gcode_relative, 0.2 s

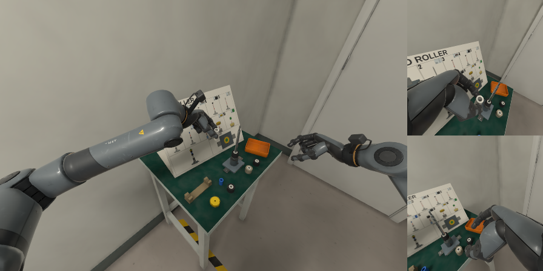R 563 -247 186, 11 74 -66, 99 -15 0, 24, tips 17 18 123, 26 75 125, 6 44 75, -13 41 66. L 576 32 231, 2 -67 -74, -97 -19 14, 3, tips 16 -31 124, 24 -58 125, 6 -45 64, -13 -42 57. Base. Head 7 39. Camera 135 11 573, 77 10 -63, 13 -99 0

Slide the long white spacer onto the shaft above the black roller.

T2 G91 G1 X32.1 Y-29.1 Z14.8 A-0.4 B0.1 C-4.1 S0.0
